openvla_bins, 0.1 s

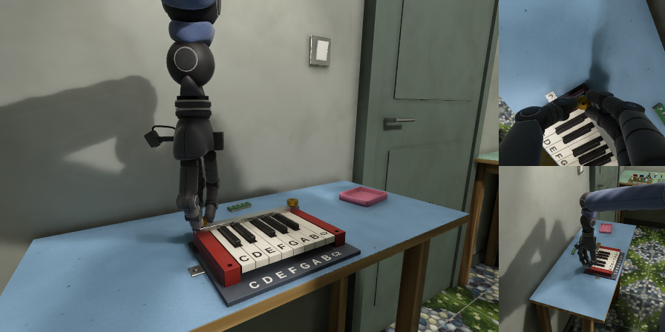R -93 90 471, 1 98 21, 9 -21 97, 12, tips 0 -18 176, 15 16 178, -15 17 178. Base. Camera 1047, -1 -98 -20

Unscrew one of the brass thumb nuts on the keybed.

128 128 128 128 92 120 0 128 128 128 128 128 128 128 128 128 128 128 128
